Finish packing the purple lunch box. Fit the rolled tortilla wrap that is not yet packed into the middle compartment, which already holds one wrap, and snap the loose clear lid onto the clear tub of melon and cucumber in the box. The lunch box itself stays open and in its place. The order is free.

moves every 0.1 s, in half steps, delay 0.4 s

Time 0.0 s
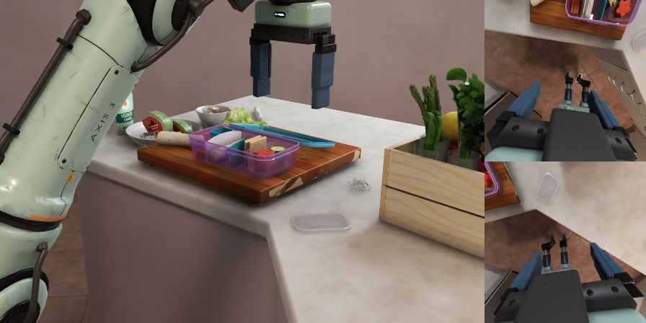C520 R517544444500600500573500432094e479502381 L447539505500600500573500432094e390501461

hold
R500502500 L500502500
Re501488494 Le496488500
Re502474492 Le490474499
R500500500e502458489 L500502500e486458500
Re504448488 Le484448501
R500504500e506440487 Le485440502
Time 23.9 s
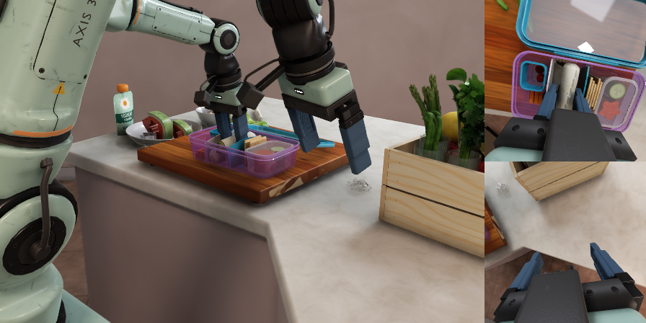C520 R532562435531593521554500416094e478478364 L496590538514598516576500435034e432518481

L499464498
L500476500
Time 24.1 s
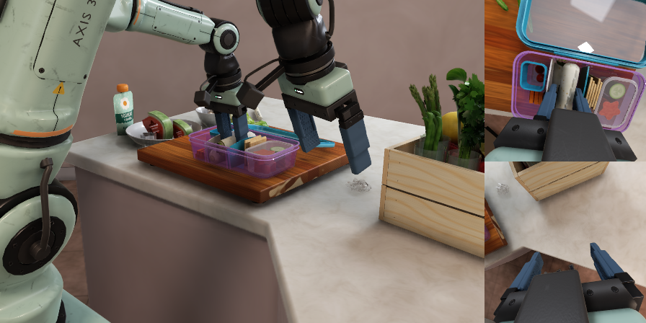C520 R532562435531593521554500416094e478478364 L496590538514598516576500435034e431518481

hold
hold
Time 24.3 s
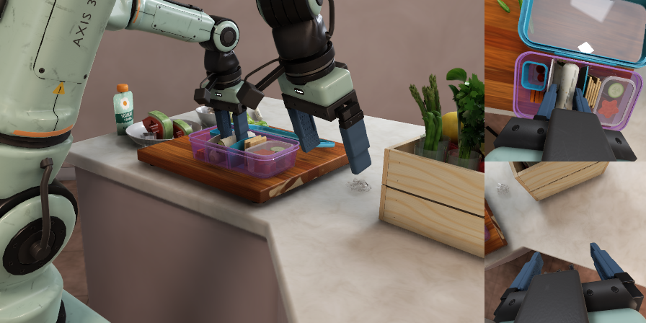C520 R532562435531593521554500416094e478478364 L496587538514598516576500435034e431517481

hold
hold
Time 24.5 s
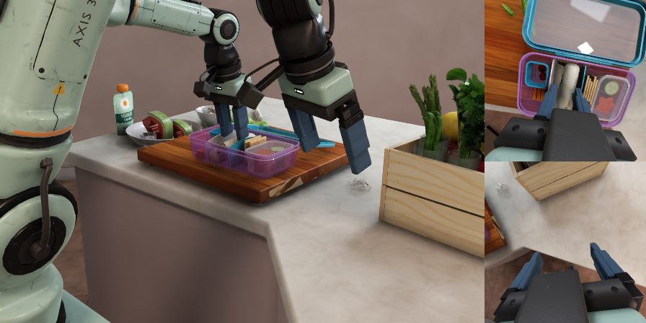C520 R532562435531593521554500416094e478478364 L496585538514598516576500435034e431517481

L500480500
L495460496500500500540
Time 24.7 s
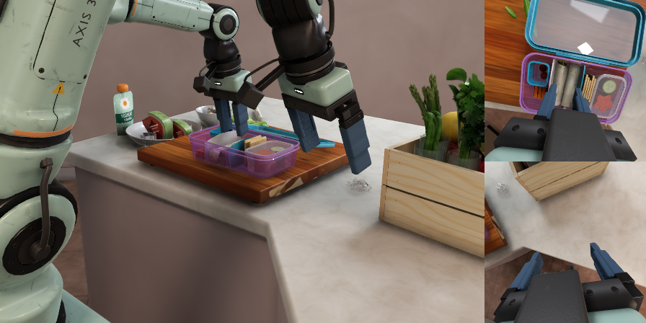C520 R532562435531593521554500416094e478478364 L496583538514598516576500435034e431516481

L480440480500500500540
L458434460500500500540
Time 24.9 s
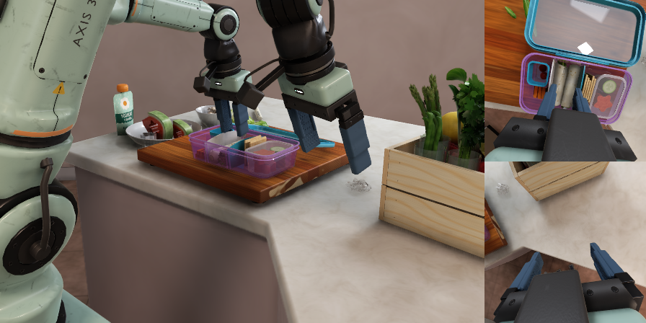C520 R532562435531593521554500416094e478478364 L496584538514598516576500435034e431516481

L434438438500500500524
L417446422
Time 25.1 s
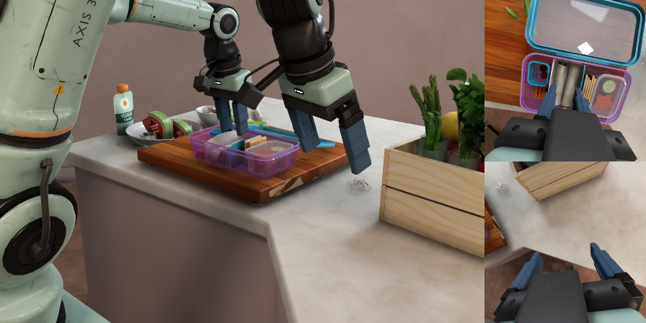C520 R532562435531593521554500416094e478478364 L496582538513598516576500435034e431516481

L414456415
L419462419
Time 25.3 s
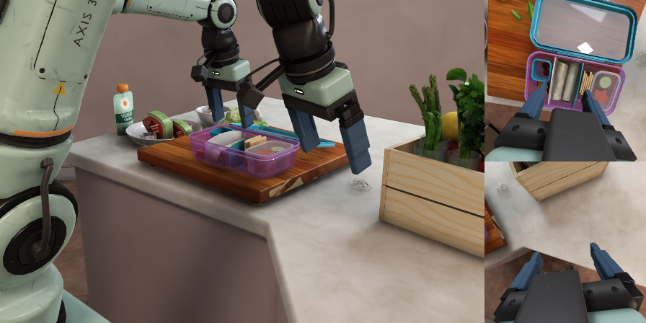C520 R532562435531593521554500416094e478478365 L493575535514598516576500435079e427509478

L436472437
L455480455
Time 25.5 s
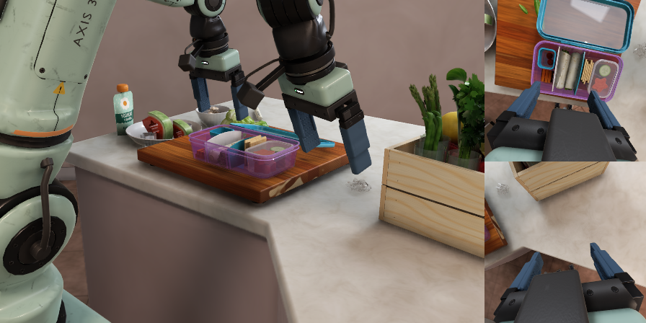C520 R532562435531593521554500416094e478478365 L488571530514598516576500435094e424503477

L473490477
hold
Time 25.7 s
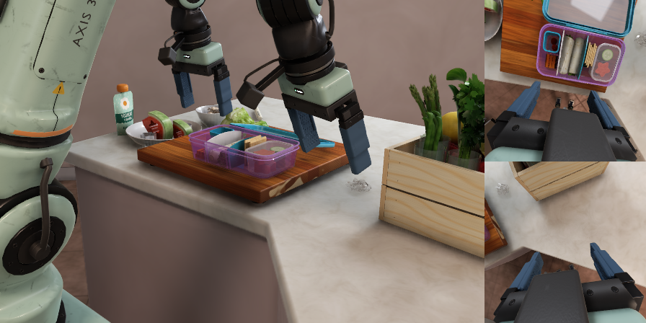C520 R532562435531593521554500416094e478478365 L481567523514598516576500435094e415493472

hold
hold
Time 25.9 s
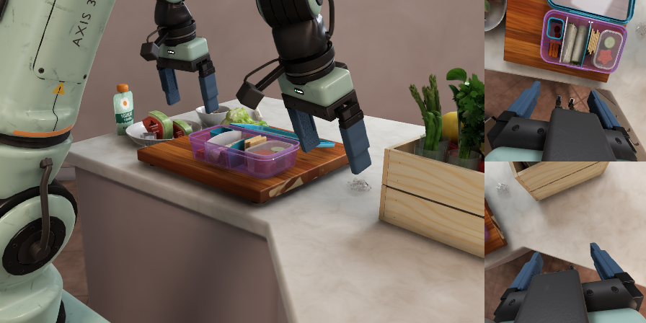C520 R532562435531593521554500416094e478478365 L474564516514598516576500435094e406486467

hold
hold
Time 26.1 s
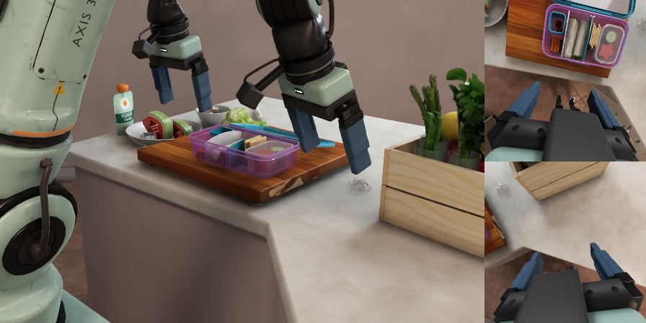C520 R532562435531593521554500416094e478478365 L473563515514598516576500435094e404485467

hold
hold
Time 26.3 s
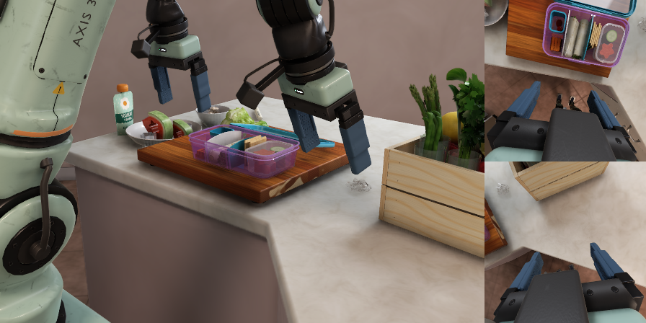C520 R532562435531593521554500416094e478478364 L473564515514598516576500435094e404485467

hold
hold
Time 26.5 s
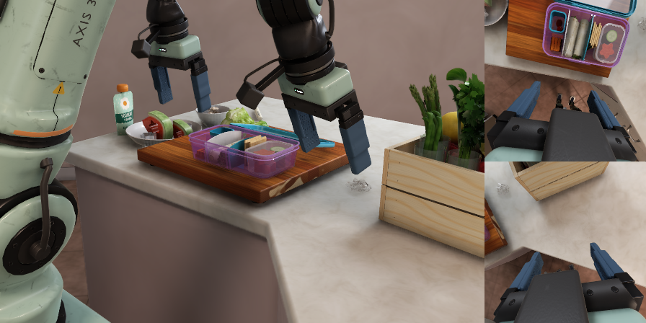C520 R532562435531593521554500416094e478478364 L473564515514598516576500435094e404485467

hold
hold
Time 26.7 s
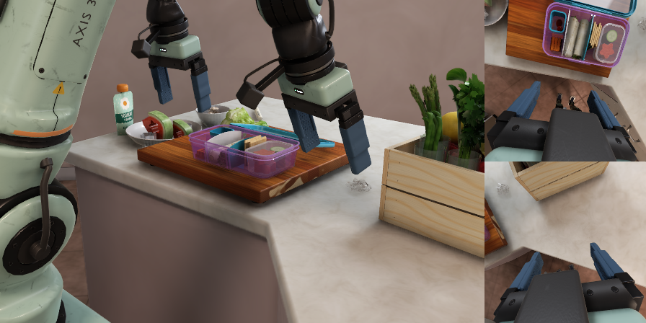C520 R532562435531593521554500416094e478478364 L473564515514598516576500435094e404485467

hold
hold
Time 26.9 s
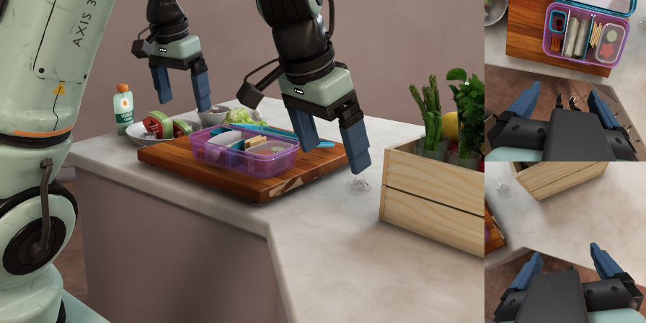C520 R532562435531593521554500416094e478478364 L473564515514598516576500435094e404485467

done
